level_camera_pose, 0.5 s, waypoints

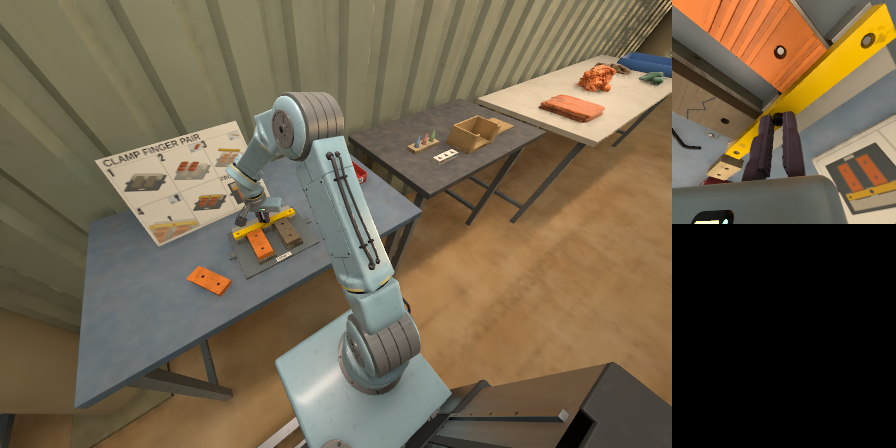R -253 572 518, 0 100 -1, -100 0 3, 11. Base. Camera 635, 0 76 65, 100 0 0
R437643380500600499400500503011 B500500500

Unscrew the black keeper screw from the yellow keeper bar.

R437643378500600499454499411000
